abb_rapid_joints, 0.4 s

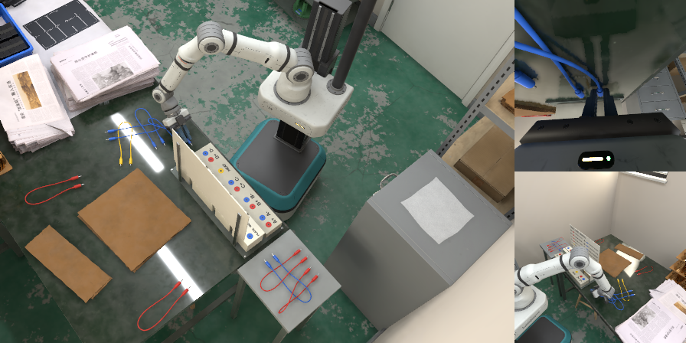R joints 50 60 95 41 63 23, 458 -276 17, 19 69 -70, -97 26 -1, 11. Torso joints 506. Base. Camera 1410 468 1888, -46 -19 -87, -54 84 10
MoveAbsJ [50.3,60.1,94.6,41.0,62.5,22.7], vmax, fine, tool0;
g_MoveTo 11.1;
Set_torso [505.7];
Set_base [0.0,0.0,0.0];

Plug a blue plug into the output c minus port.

MoveAbsJ [50.2,58.5,95.5,40.8,63.0,23.2], vmax, fine, tool0;
g_MoveTo 0.4;
